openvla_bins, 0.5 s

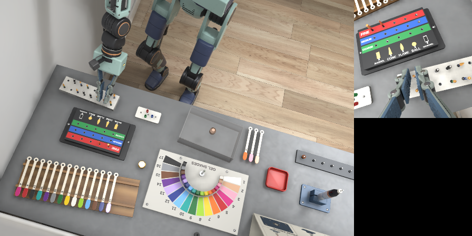R -259 -76 1187, -27 74 61, -93 -36 2, 13. Base. Camera 1161, 11 -37 -92

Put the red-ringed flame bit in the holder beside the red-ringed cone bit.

127 132 138 128 128 128 24 128 128 128
